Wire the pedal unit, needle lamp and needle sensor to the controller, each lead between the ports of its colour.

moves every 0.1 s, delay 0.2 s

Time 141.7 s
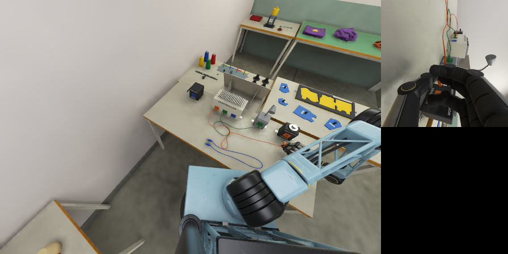C558 R680714349442524578487403520001t500474681i530482648m500499667r470478639e666597311

hold
hold
hold
R508502510500501500500
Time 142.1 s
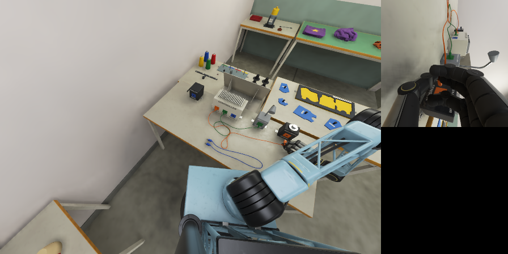C558 R681715350443524579487403520001t500474681i530482648m500499667r470478639e666597312

R515505521
R516505524500501499500
R513503519
R507500510
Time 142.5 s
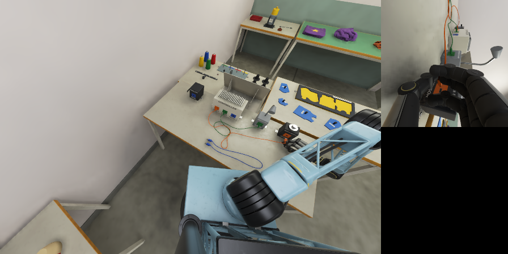C558 R685716357444524579486403520001t500474681i530482648m500499667r470478639e666600313

R503500503
hold
hold
hold
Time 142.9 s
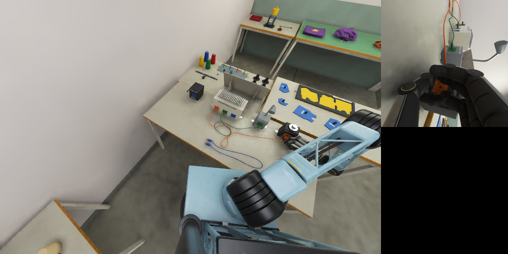C558 R687716360444524579486403520001t500474681i530482648m500499667r470478639e666601314

hold
R500500501
R501501502
R502501503
R502500502
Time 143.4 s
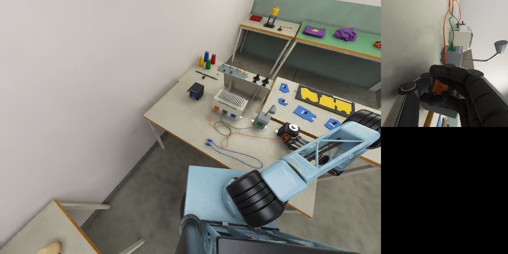C558 R688716360444524579486403520001t500474681i530482648m500499667r470478639e666601314

R502499503
R502500504
R503500505501500500500
R503499506m500500502
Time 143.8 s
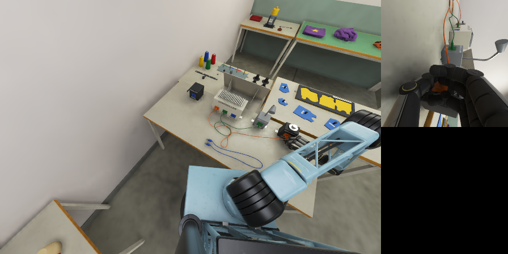C558 R688717361444525579486403520000t500479679i530482648m500494664r470478639e666602314

R503499506
R503499507
R503500508m500501502
R503500509
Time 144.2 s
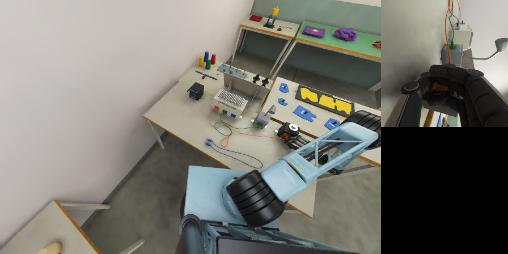C558 R690717362444524579487403520000t500479680i530482648m500493662r470478639e667603314

hold
Rm500499501r500500501
Rr500501502
Rr500501503
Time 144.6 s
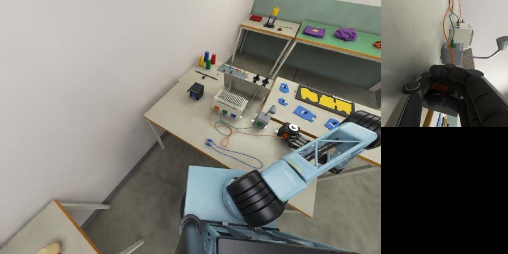C558 R690717363445524580486403520000t500480679i530482648m500495664r470477638e666603315

Rr500502503
hold
hold
hold
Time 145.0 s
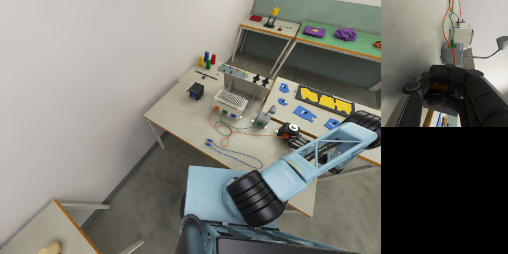C558 R690717363445524580486403519000t500481679i530482648m500496664r470477639e666603315

Rr500503502
hold
R500498501
R496494495498499498500r500503503
R490488486497499496500
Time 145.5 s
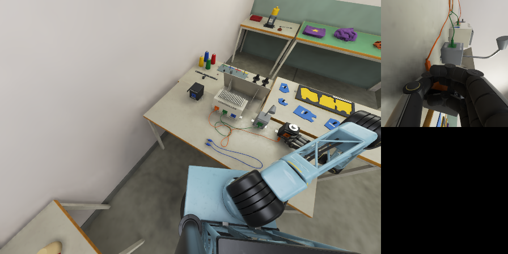C558 R690717363445524580486403519000t500481679i530482648m500497665r470478638e666603315

R485479479495499492500r500500501
R484473475493499489500r500498499
R484467476492499488500r500498498
R484465477492499488500
